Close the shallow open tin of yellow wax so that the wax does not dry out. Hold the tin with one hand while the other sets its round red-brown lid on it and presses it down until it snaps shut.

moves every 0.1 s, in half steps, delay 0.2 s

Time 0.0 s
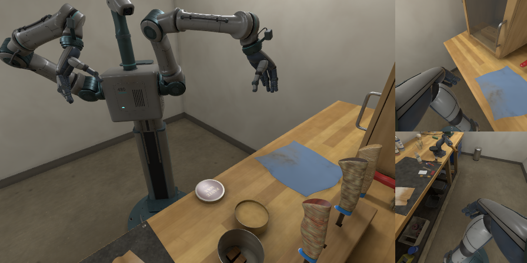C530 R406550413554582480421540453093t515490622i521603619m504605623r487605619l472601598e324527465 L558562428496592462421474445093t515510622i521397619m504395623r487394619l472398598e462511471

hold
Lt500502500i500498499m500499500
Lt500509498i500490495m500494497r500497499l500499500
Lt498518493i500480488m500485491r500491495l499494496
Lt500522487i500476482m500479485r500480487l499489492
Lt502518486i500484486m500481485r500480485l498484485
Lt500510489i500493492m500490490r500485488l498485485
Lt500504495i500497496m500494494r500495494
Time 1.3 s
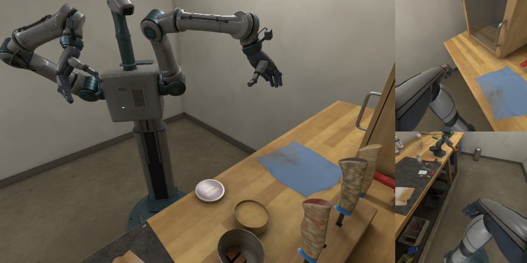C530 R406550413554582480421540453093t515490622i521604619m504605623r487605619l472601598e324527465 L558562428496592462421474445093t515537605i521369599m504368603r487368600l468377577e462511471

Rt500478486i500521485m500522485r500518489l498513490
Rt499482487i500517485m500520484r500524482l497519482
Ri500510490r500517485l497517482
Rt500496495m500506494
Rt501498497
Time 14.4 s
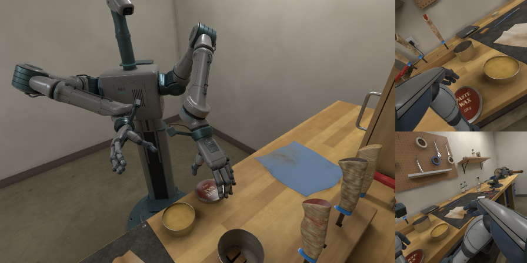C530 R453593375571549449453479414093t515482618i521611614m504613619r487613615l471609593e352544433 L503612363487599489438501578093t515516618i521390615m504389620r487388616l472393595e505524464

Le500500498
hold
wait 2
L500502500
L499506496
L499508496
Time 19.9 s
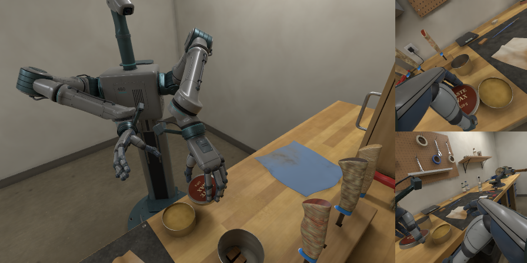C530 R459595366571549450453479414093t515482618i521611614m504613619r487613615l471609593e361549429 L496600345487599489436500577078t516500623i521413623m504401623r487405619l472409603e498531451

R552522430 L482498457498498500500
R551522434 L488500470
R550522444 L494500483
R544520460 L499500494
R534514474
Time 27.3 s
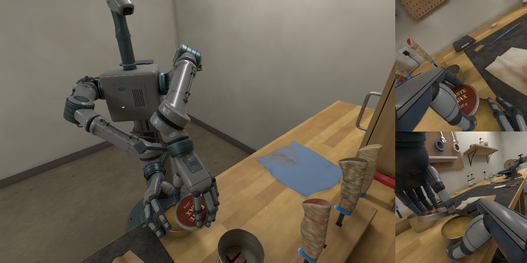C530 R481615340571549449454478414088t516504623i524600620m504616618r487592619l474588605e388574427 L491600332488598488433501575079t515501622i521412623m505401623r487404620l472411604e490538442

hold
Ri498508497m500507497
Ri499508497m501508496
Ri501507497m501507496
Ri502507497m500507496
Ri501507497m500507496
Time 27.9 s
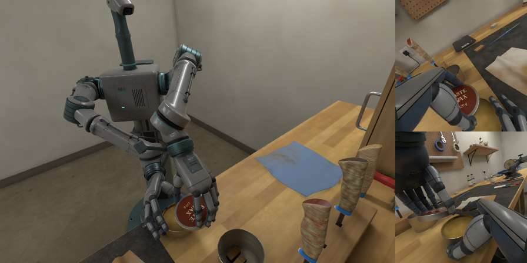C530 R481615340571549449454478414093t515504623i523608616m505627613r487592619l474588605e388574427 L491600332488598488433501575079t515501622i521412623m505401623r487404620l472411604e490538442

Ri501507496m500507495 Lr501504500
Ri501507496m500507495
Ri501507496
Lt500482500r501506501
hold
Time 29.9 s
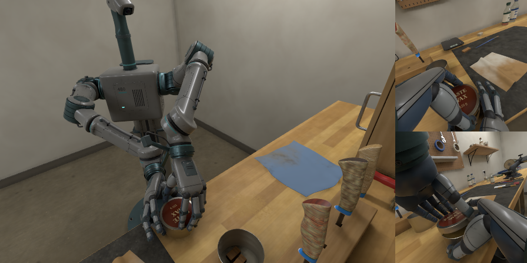C530 R481615340571549449454478414093t515504623i525622610m504638606r487592619l474588604e388574427 L481606336466592480442496582079t516500622i521412623m504401623r487404620l472411604e501537448

hold
L502504500
L502506500t498482500m500513500r501506501
L502508500t499481500m500514500r501507501
L500508500t499480500i500501500
L498506502
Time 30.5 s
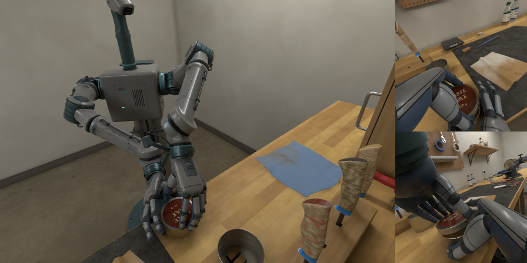C530 R481615340571549449454478414093t515504623i525622610m504638606r487592619l474588604e388574427 L482606336466592480442496582079t515500622i521412623m504401623r487404619l472411604e501537448

L495502503
L495500505498500500500
L497502508496500499500t498482500m500512500r501506501
L497506506496500497500t498483500i500499500m500511500
L497506504495500495500t498485500
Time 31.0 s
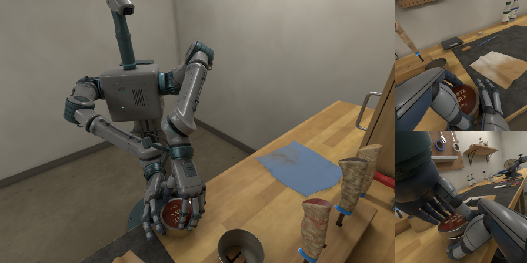C530 R481615340571549449454478414093t515504623i525622610m504638606r487592619l474588604e388573427 L481607337466592479442498582078t515500622i521412623m504401623r487403619l472411604e501536449

L495506503493500495500r501506501
L497508504493500495500m500514500e478484501
L498508502495500495500t498485500e476486501
L498508502494500497500
L500508500496500497500r502506501
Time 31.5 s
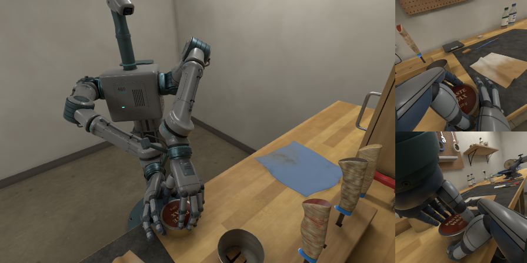C530 R481615340571550449454478414093t514504623i525622610m504638606r487592619l474588604e388574427 L481608338470591473442505582079t515500622i521411623m504400623r487403619l472411604e496532449

L500508498498500498500
L502506498
hold
hold
hold
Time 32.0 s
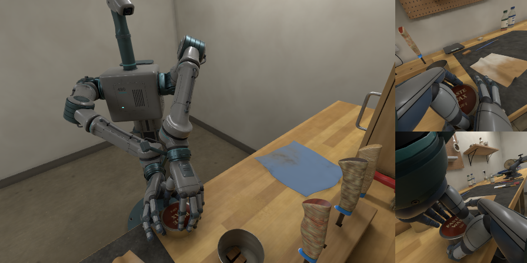C530 R481615340571549449454478414093t514504623i525622610m504638606r487592619l474588604e388574427 L481610337472591471443508581079t515500622i521412623m504401623r487403619l472411604e494531449

Lt499492501m500507501r501503500
Lt501500500m499500500r499500500
Lt500502500i500498500m500498500r500498500l500498499
Lt500504500i500495499m500496500r500496500l500496499
Lt499510499i500484496m500490497r501496501l499491496
Lt499514496i500482493m500488495r501491498l499488494
Lt500514496i500486495m500494498r500492498l500490494
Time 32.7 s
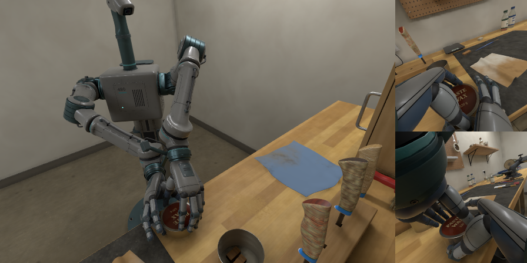C530 R481615340571549449454478414093t514504623i525622610m504638606r487592619l474588604e388574427 L481610338472591471443508581090t515505623i521405622m504395622r487399620l472406602e494531449

Lt500512495i500494497m500500501r500494498l500493496
L498490500t499511495i500499499m500503502
L500472500
L507460493494502497500t500508496l500499499
L517460480487506492500t499507496
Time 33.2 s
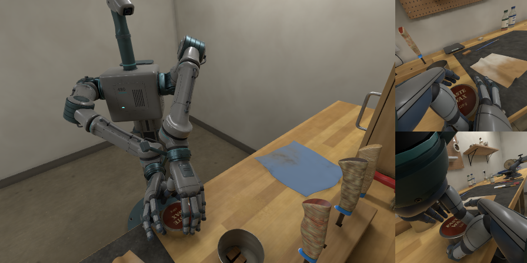C530 R481615340570550449453478414093t515504623i525622610m504638606r487592619l474589604e388573427 L481608337472591471442508581093t517515619i521392617m504390621r487391617l472395596e495531449

L522470471482508487500t496504497
L523480465478508487500t500496502
L520488468478510487500t500493504
L516492474482510487500
L513496478485506492500t502496502
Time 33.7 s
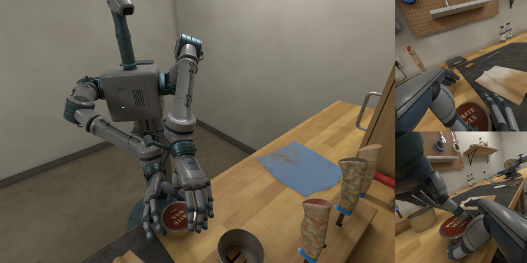C530 R481615340571549449454478414093t515504623i525622610m504638606r487592619l474588605e388574427 L487600329479588457450529582093t515518618i521392617m504391621r487391617l472395596e490530449

L512500484487502494500t500498501
L508504489492502497500
L503504494
hold
hold
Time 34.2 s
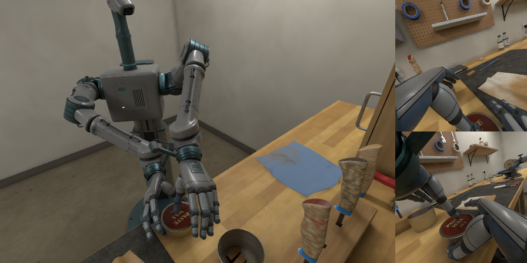C530 R481615340570549449454478414093t515504623i525622610m504638606r487592619l474588605e388574427 L489600326482585450455538581093t515514620i521392617m504391621r487391617l472395596e497535448

hold
L500502500
L500506500
L500510500
L500510498
L500510498
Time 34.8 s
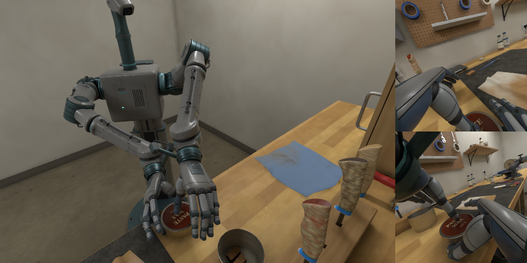C530 R481615340571549449454478414093t515504623i525622610m504638606r487592619l474588605e388574427 L489602326482585450455538581093t515514620i521392617m504391621r487391617l472395596e498536448

L500510500
L500510500
L498514500
R500502498500500500500 L500500498t499501499
hold
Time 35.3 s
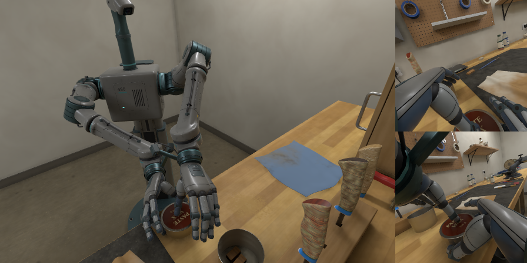C530 R481615340571549449454478414093t514504623i525622610m504638606r487592619l474588605e388574427 L489602326482585450455538581093t516513620i521392617m504391621r487391617l472395596e499536447

hold
hold
hold
hold
Rt499492500i500505496m500502499r501497501l498500500 L498502500
Rt499491500r499508499
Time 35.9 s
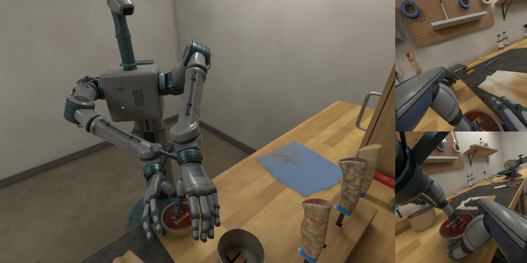C530 R481615340570550449454478414093t515504623i525622609m504639606r487592619l474588605e388574427 L489602326482585450455538581093t515514620i521392617m504391621r487391617l472395596e499536447

Rt499491500i500506496m500502499
Rt499492499i501506495m500502499r499508499
Rt498491498i501505496m500502499r500508498 Lt501500501
Rt498490497m500502498r500508498
Rt497493497i500502498m500503498r500508498 Lt501501500
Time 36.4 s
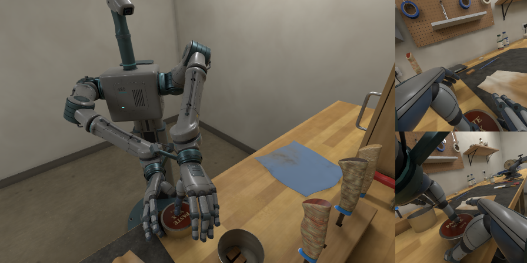C530 R481615340570549449454478414093t515493623i526631603m504642604r486601618l474588604e388574427 L489602326482585450455538581093t515513620i521392617m504391621r487391617l472395596e499536447

Rt497498498i500502498r499506498 Lt501501500
Rt497502500i500502498m500502499r499505498l499499500
Rt498503500i500502497m500503497r500505498
Lt501502499
hold
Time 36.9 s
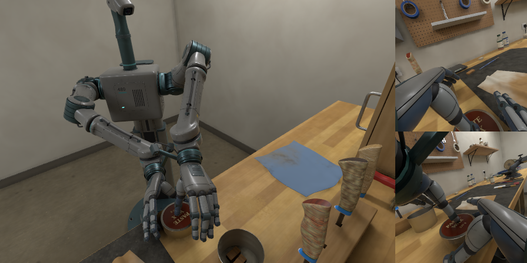C530 R481615340570549449453478414093t514488621i526634600m504646601r486612615l474588604e388574427 L489602326482585450455538581093t515513621i521392617m504391621r487391617l472395596e498536447

R498502502t501494498i496486511m500483513r501500500l498515493 L500498498
R485498510t501493497i495481513m500466519l497521489 L500480498
R467492522i496483512 L502456500
R443482531t500496498i498488507r501500500 L511434512t499500500
R426474536i500497501m500493502l500502498 L521424527t499499500
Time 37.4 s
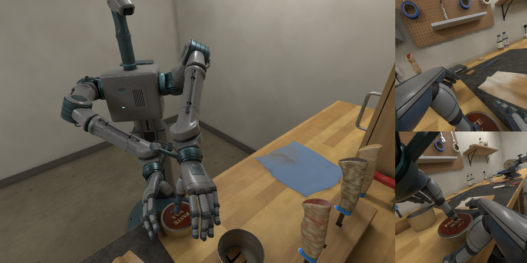C530 R476614343570550449453478414093t515483618i521616612m504616618r487613615l471608594e383571426 L490596326482585450455538581093t516515620i521392617m504391621r487391617l472395596e496533448

R419468531t500505502i500496501m500495501 L535432541
R418464523t500500501i500499500m499499500 L548444549
R427466516t500503501i500496502m500499500 L548460547
R438470512t500497499i500499502m500502500e434478511 L539470540500500500500
R453478506t500503500i500502499m500500501 L528478530
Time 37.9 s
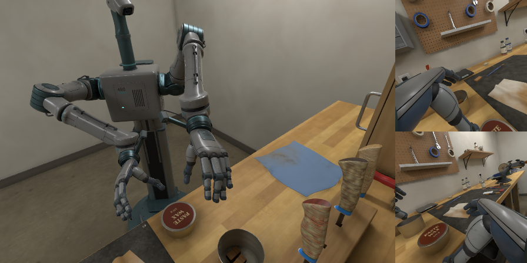C530 R455606350570549449453478414093t515485619i521611614m504611619r488613615l472609593e361558426 L500580337482584449455539580093t515514620i521392617m504391621r487391617l472395596e494520461

R465484503t500498499i500501500m500501500 L519484521
R484492502t500498499 L511492512
hold
hold
hold
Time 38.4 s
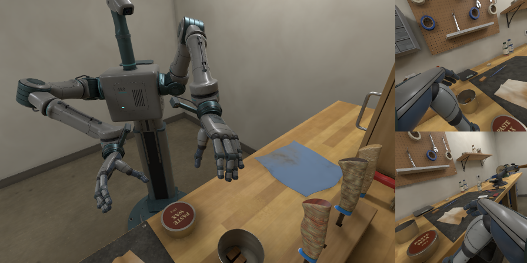C530 R449603350571549449453478414093t515483618i521612614m504613619r488613615l472609593e353556428 L504577342482584449455539580093t515514620i521392617m504391621r487391617l472395596e495517466

hold
hold
hold
hold
hold
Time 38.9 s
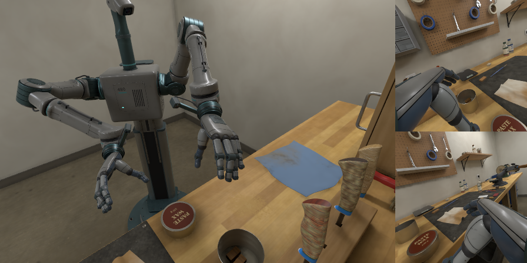C530 R449603350571550449453478414093t515482618i521611614m504613619r488613615l472609593e353556428 L504577342482584449455539580093t515514620i521392617m504391621r487391617l472395596e494517466

hold
hold
hold
hold
hold
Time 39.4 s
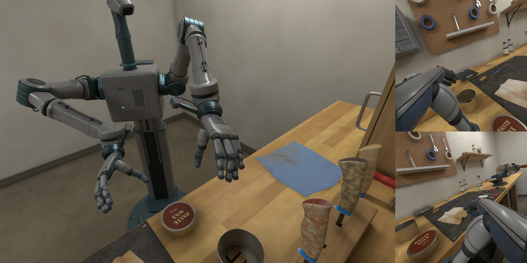C530 R449603350571550449453478414093t515482618i521611614m504613619r488613615l472609593e353556428 L504577342482584449455539580093t515514620i521392617m504391621r487391617l472395596e494517466

done
